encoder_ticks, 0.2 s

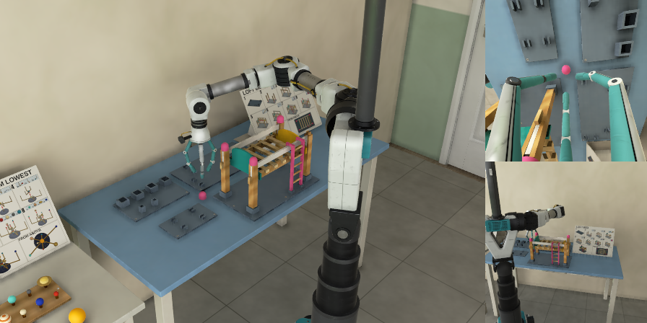R joints 90 53 -102 81 -89 77 -84, 578 -299 118, 0 0 -100, 39 -92 0, 46, tips 0 -30 200, 25 15 200, -26 14 200. Torso joints 380. Base. Camera -35 1464 1296, 21 -83 -52, -97 -25 0
3075,2646,889,2968,1036,2930,1089,46,0,-30,200,25,15,200,-26,14,200,380,0,0,2048

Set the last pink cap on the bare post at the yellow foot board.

3023,2632,877,2945,1015,2868,1085,46,0,-30,200,25,15,200,-25,14,200,380,0,0,2048
